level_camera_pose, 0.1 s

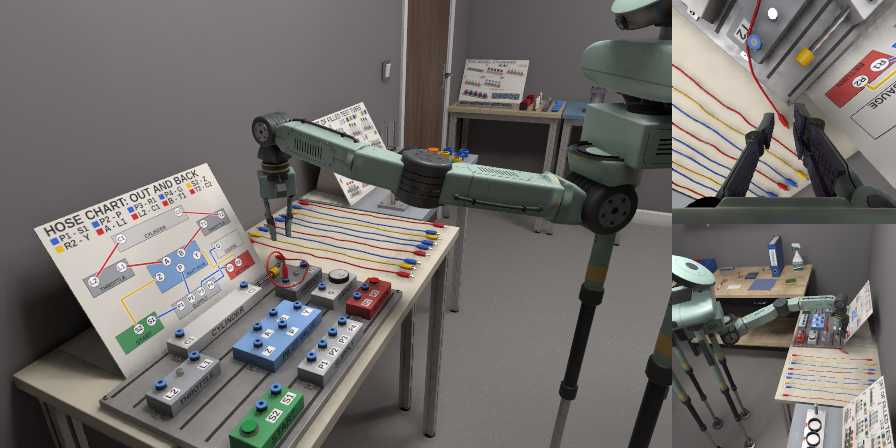R -147 472 1054, -1 100 2, -97 0 -24, 24. Base. Camera 579, -1 40 92, 100 3 0
R463618514499600502403500476024 B500500500

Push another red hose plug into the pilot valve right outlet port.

R463618517497600507407500463024
